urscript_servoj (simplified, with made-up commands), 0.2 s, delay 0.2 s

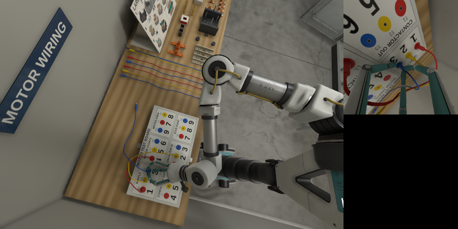R joints 81 27 -116 121 25 -76 106, 566 24 63, 63 9 -77, 77 10 63, 22, tips 0 -20 200, 7 14 197, -7 14 197. Torso joints 427. Base. Camera 565 -60 847, -10 -25 -96, -99 -7 12
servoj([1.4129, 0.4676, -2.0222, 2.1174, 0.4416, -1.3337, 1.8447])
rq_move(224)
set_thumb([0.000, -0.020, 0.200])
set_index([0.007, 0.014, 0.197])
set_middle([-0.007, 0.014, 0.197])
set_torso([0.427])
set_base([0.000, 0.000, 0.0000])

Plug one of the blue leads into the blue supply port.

servoj([1.4499, 0.4586, -1.9984, 2.1055, 0.5343, -1.3257, 1.8155])
rq_move(243)
set_index([-0.005, 0.002, 0.193])
set_middle([0.006, 0.002, 0.192])
set_base([0.000, 0.000, 0.0001])
